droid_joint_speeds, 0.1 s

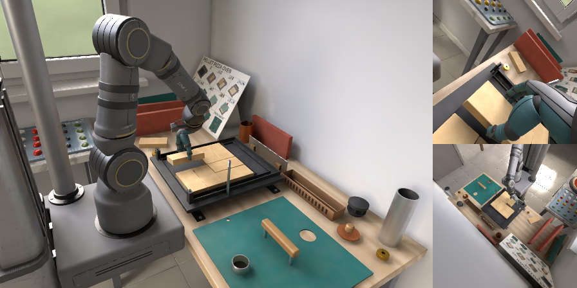R joints -11 3 15 133 35 39 -90, 308 190 94, 0 -21 -98, 1 98 -21, 51, tips 12 8 104, 18 71 105, 4 72 105. Torso joints 516. Base. Camera -42 -589 601, 45 75 -48, 87 -50 4

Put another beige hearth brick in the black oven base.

[0.00, 0.00, 0.00, 0.00, 0.00, 0.00, 0.00, 0.55, 0.000, 0.000, 0.000, 0.000, 0.000, 0.000, 0.000, 0.000, 0.000, 0.000, 0.000, 0.000, 0.00]
